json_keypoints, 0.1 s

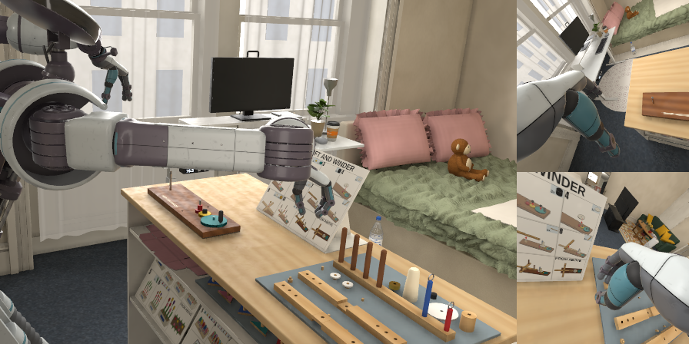R 797 -182 161, 0 1 -100, 85 -53 0, 28, tips 21 34 153, 33 82 155, 9 82 154. L 453 576 382, 0 0 -100, -82 -57 0, 119, tips 21 14 152, 30 -130 154, 6 -130 154. Base. Camera -233 -1396 755, 54 79 -29, 84 -54 7
{"right": {"points": [797.2, -182.4, 280.6, 776.6, -169.0, 160.7, 817.2, -194.6, 160.5], "thumb": [21.2, 33.7, 152.7], "index": [33.5, 82.1, 154.6], "middle": [9.3, 82.2, 154.5]}, "left": {"points": [453.3, 576.2, 502.2, 396.2, 536.3, 382.3, 510.6, 615.3, 382.1], "thumb": [21.5, 13.7, 151.9], "index": [29.9, -129.7, 153.6], "middle": [5.8, -130.2, 154.5]}, "base": [0.0, 0.0, 0.000]}

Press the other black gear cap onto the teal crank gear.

{"right": {"points": [818.8, -234.8, 288.9, 799.0, -220.7, 169.0, 838.1, -249.0, 168.9], "thumb": [21.2, 33.6, 152.8], "index": [33.5, 82.3, 154.7], "middle": [9.3, 82.3, 154.4]}, "left": {"points": [453.5, 576.3, 502.1, 396.3, 536.5, 382.2, 510.7, 615.5, 382.0]}, "base": [0.0, -0.1, 0.000]}
